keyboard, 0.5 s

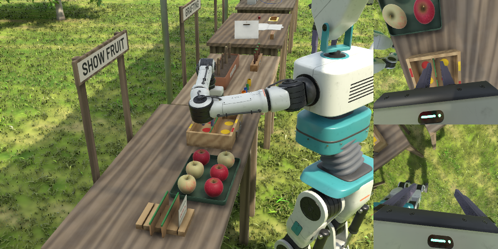R 624 600 1928, 0 100 0, 82 0 57, 128. L 57 814 1633, 0 100 0, -96 -1 28, 28. Base. Camera 926, -2 45 89, 100 4 0

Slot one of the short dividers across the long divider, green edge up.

L> a42 f1 s113
